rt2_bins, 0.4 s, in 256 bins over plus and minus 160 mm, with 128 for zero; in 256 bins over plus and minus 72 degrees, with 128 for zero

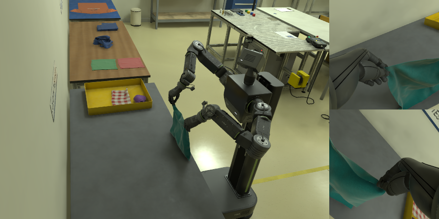R 487 -128 271, -1 0 -100, 99 14 0, 0, tips 12 41 102, 18 38 104, 4 43 106, -11 38 102, -23 40 92. L 488 132 278, -3 -42 -90, -100 -1 3, 0, tips 14 -46 103, 19 -50 108, 4 -36 103, -11 -38 103, -23 -40 92. Base. Camera 1027 1280 1236, -27 -78 -56, -96 28 6

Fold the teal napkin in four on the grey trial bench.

0 189 127 96 128 125 128 255 128 128 128 128 128 128 128 128 128 128 128 128 128 128 128 189 129 97 128 125 127 253 128 128 128 128 128 128 128 128 128 128 128 128 128 128 128 128 128 128
